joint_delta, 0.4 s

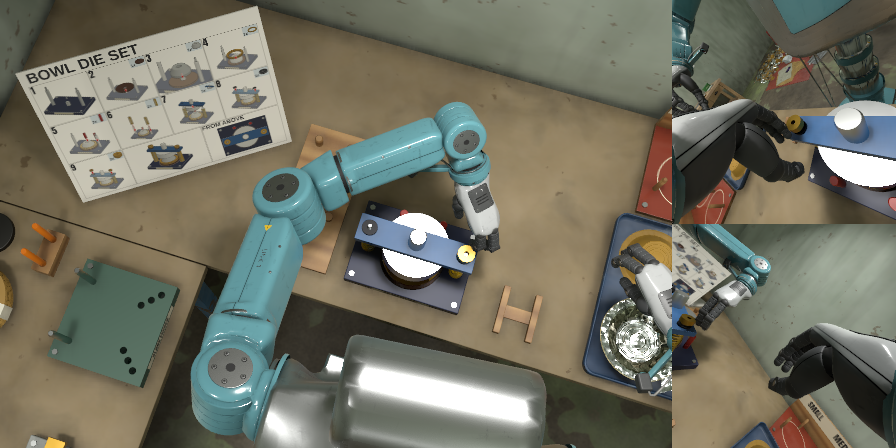R joints 46 95 -64 137 11 -9 69, 412 -256 250, 40 31 -86, 72 48 51, 19, tips 15 30 125, 23 64 125, 6 64 125. L joints 71 9 -68 69 97 -89 -77, 437 -13 161, 0 0 -100, 67 74 0, 41, tips 15 -16 124, 23 -71 125, 6 -74 125. Torso joints 352. Base. Camera 17 75 1489, 26 9 -96, 30 -95 -1

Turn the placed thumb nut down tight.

R497498503498505500495501t500500500i500500500m500499500 L463575497660493521575506t500500500i501489501m500497500 B500500500
